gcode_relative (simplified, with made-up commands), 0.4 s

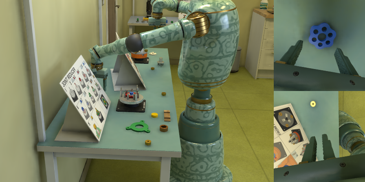R 329 -243 1080, -1 -1 -100, -97 -25 1, 15. L 584 219 857, 0 -1 -100, 100 -6 0, 74. Base. Camera -5 1844 1538, 20 -91 -37, -97 -22 2

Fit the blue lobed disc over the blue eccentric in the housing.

T2 G91 G1 X1.1 Y-2.0 Z-20.5
